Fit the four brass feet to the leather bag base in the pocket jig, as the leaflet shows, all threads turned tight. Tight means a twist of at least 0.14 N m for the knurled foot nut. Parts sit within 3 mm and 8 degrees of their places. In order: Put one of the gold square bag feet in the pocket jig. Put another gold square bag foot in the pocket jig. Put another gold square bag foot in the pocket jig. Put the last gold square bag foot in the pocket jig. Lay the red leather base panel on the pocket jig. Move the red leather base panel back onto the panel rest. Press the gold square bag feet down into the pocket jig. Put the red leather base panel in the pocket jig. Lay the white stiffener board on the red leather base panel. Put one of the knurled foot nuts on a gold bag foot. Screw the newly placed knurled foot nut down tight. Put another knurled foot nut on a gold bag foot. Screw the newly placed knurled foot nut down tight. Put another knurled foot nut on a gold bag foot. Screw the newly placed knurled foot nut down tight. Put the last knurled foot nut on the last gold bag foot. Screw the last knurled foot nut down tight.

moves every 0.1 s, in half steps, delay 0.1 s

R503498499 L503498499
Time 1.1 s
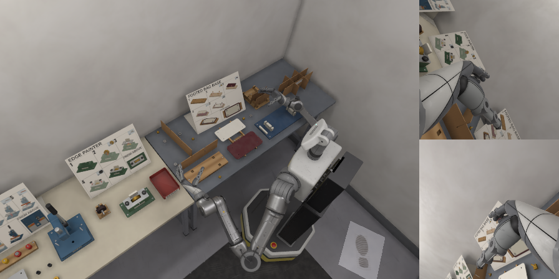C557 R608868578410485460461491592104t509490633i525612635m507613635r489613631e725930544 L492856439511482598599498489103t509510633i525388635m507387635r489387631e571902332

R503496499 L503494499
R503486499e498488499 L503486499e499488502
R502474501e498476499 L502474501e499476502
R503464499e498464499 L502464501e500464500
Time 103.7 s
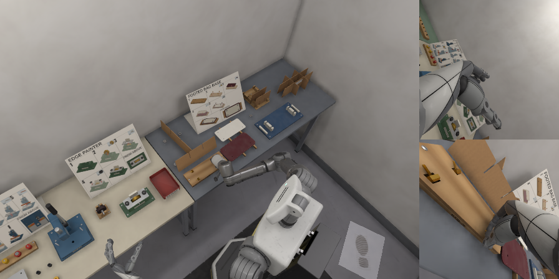C557 R533925480524594524438496578000t519544622i520558623m507547577r489543569e624878463 L430810327505482598600498494103t509510633i525388635m507387635r489387631e515856226

hold
Rm500500497r500500497
R504502501496500505500
R506502502486500514500m500500497r500501497
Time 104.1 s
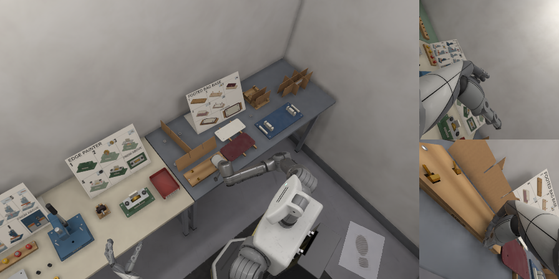C557 R533925480524594524438496578000t519544622i519558623m507547573r489544565e624878463 L430810327505482598600498494103t509510633i525388635m507387635r489387631e515856226

R507500505479500522500
R509500505477500528500
R509500505477500530500t500505499m500501498r500501499
R509500503477500528500
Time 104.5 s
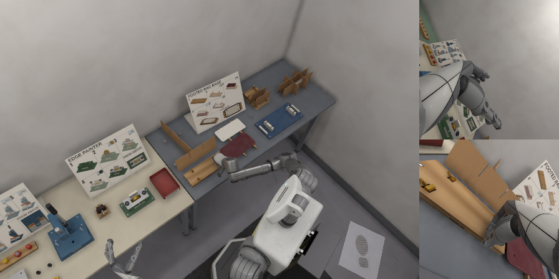C557 R533925480510599512438496579000t519544622i519558623m507547571r489544563e633877462 L430810327505482598600498494103t509510633i525388635m507387635r489387631e515856225

R509500503477500528500t500505499r500501499e553490500
R509500503476500527500t500504499e554490498
R509500505475500529500t500504499i501496498e552492491
R509498505477500530500t500504499
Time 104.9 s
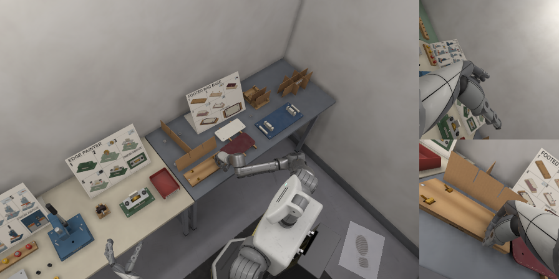C557 R533925480487599494439497579000t519546622i519559623m507548569r489546562e644876461 L430810327505482598600498494103t509510633i525388635m507387635r489387631e515856225

R509498505477500528500
R509498505477500528500
R509496505477500530500
R509496505477500530500i500496498
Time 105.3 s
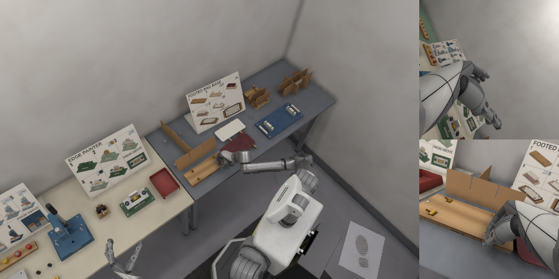C557 R534924480467592479439497580000t519546622i520558623m507548569r489546562e653875458 L430810328505483598600498494103t509510633i525388635m507387635r489387631e515855225

R509498505477500528500
R509500505477500528500
R507500505477500528500
R509500505477500528500
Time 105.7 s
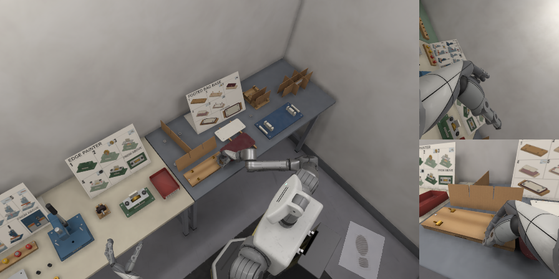C557 R535924481449578464440497580000t519546622i519558623m507548569r489546562e660874455 L430809328505483598600498494103t509510633i525388635m507387635r489387631e515855225

R507498505481500523500
Rt500502499i500498499m500500501r500500501
R503500499497502503500t500502499m500500503r500499502
Rt500502499
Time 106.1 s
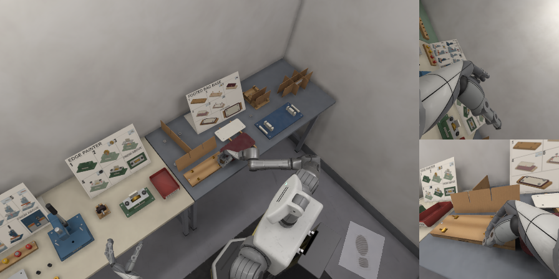C557 R535923481440567457440497580000t519546622i519558623m507548569r489546562e663872455 L430809328505483598600498494103t509510633i525388635m507387635r489387631e515856226

Rm500500503r500499502
hold
Rt500501499r500500501
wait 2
R501498498
hold
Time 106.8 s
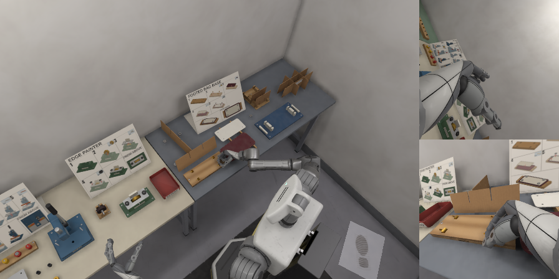C557 R535923481439567457441498581000t519545622i519559623m507548573r489545565e663873454 L430809328505483598600498494103t509510633i525388635m507387635r489387631e515856226

Rt500503499
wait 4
R497490497512498485500t500501500m500500501r500500501
R491482495526498469500t499497500i500502500m500500502r500499503
R490482492533500461500t498492500i499506500r500499505
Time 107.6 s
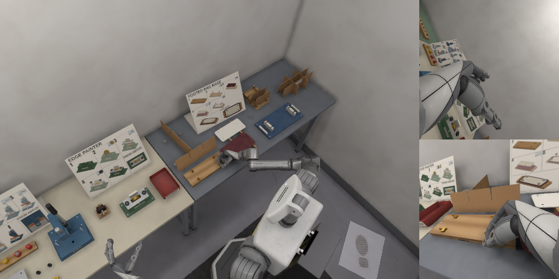C557 R535923481440568458441498580000t519546622i519559623m507548573r489545565e662873455 L430809328505483598600498494103t509510633i525388635m507387635r489387631e515856226

R488488492534500459500t498490500i499507500m499500502r500499505e456498529
R488492492534498457500m499500502e443494535
R489494494531498460500m500500502r500500502e438496531
R495494496519500475500m500500502e457498519
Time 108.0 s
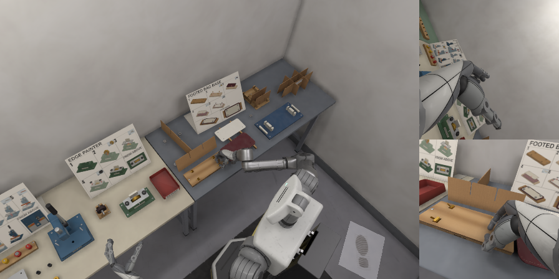C557 R533921480467592478439498579004t517536622i518565623m507547576r489543571e654873460 L430810327505482598600498495103t509510633i525388635m507387635r489387631e515856226

R499496497508500490500m500500502
Rm500500502
Rm500500502
Rm500500502
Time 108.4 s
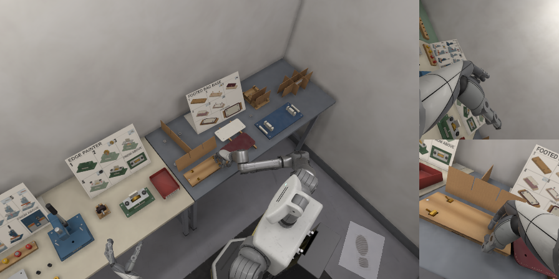C557 R533921480478596485439498579006t517535622i518566623m507547578r489543571e648873462 L430810328505482598600498494103t509510633i525388635m507387635r489387631e515856226

hold
hold
hold
R504508499
R506516502
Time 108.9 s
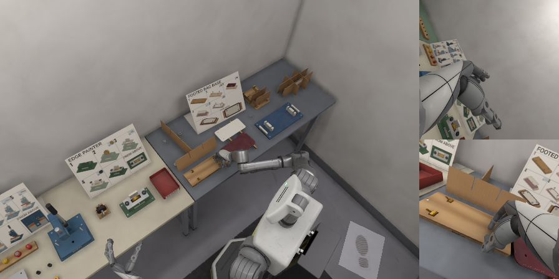C557 R532921480478596485439498579006t517535622i518566623m507547580r489543571e648873462 L430810328505482598600498494103t509510633i525388635m507387635r489387631e515856226

R506518502
R504514501
R503510499
R503506499
